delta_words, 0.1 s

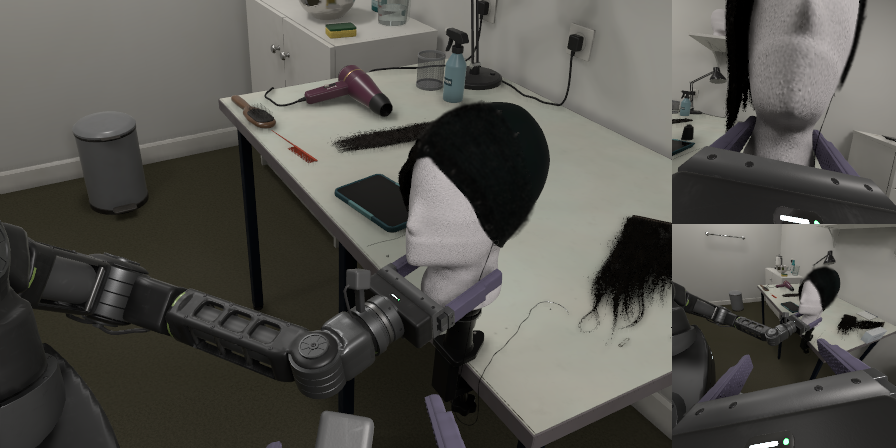R 15 387 317, 3 44 90, 95 -29 11, 110. L 184 548 761, 79 -19 59, 60 4 -80, 92. Camera 721, 0 54 84, 100 0 0

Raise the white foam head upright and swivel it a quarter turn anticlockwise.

R right 0 L right 1 down 1 tipaway 0 close 9
